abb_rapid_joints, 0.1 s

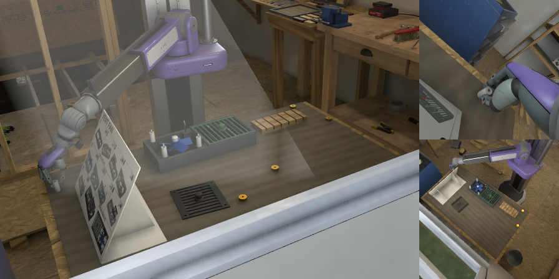R joints 41 80 272 -26 -51 45, 656 -587 42, 0 0 -100, 26 -97 0, 11, tips 15 35 122, 24 62 123, 7 58 123, -8 30 72, -16 31 63. Torso joints 691. Base. Camera 2050 -363 870, -85 20 -48, 27 96 -7
MoveAbsJ [40.7,80.2,271.6,-25.5,-51.3,45.4], vmax, fine, tool0;
g_MoveTo 10.5;
Set_thumb [15.4,34.7,121.6];
Set_index [23.5,62.1,122.8];
Set_middle [6.6,58.4,122.9];
Set_ring [-8.2,29.8,72.1];
Set_little [-16.2,30.9,62.5];
Set_torso [690.6];
Set_base [0.0,0.0,0.0];

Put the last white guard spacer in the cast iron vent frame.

MoveAbsJ [40.7,80.8,270.1,-25.3,-51.8,45.1], vmax, fine, tool0;
g_MoveTo 0.0;
Set_thumb [15.6,43.5,118.5];
Set_index [22.8,58.3,121.8];
Set_middle [6.3,53.4,120.8];
Set_ring [-8.2,29.1,69.1];
Set_little [-15.9,30.2,59.8];
